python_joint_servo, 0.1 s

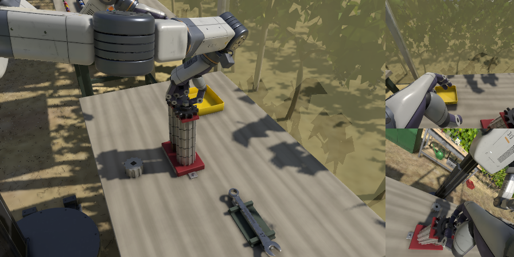R joints 88 33 -102 64 123 -101 -130, 541 -225 219, 0 1 -100, -94 33 0, 6, tips 19 32 106, 18 61 108, 7 45 62, -10 43 55, -22 42 51. L joints 34 16 -30 115 21 -87 68, 574 41 292, 15 -56 -82, -97 -26 0, 72, tips 15 -3 124, 24 -90 125, 6 -90 125, -10 -40 66, -21 -39 60. Torso joints 758. Base. Camera 274 -877 677, 32 73 -61, 92 -40 1
right.servo_j([1.530, 0.569, -1.778, 1.114, 2.142, -1.767, -2.270])
right.gripper.move(0.006)
right.move_thumb(0.019, 0.032, 0.106)
right.move_index(0.018, 0.061, 0.108)
right.move_middle(0.007, 0.045, 0.062)
right.move_ring(-0.010, 0.043, 0.055)
right.move_little(-0.022, 0.042, 0.051)
left.servo_j([0.597, 0.273, -0.516, 2.014, 0.366, -1.522, 1.189])
left.gripper.move(0.072)
left.move_thumb(0.015, -0.003, 0.124)
left.move_index(0.024, -0.090, 0.125)
left.move_middle(0.006, -0.090, 0.125)
left.move_ring(-0.010, -0.040, 0.066)
left.move_little(-0.021, -0.039, 0.060)
torso.move(0.758)
base.move(0.000, 0.000, 0.000)

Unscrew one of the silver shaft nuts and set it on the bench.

right.servo_j([1.524, 0.586, -1.768, 1.123, 2.155, -1.738, -2.202])
right.gripper.move(0.013)
right.move_thumb(0.018, 0.026, 0.108)
right.move_index(0.017, 0.067, 0.108)
right.move_middle(0.007, 0.044, 0.064)
right.move_ring(-0.010, 0.043, 0.057)
right.move_little(-0.021, 0.041, 0.051)
left.servo_j([0.597, 0.273, -0.516, 2.015, 0.367, -1.523, 1.189])
left.move_middle(0.006, -0.089, 0.125)
left.move_little(-0.020, -0.039, 0.060)
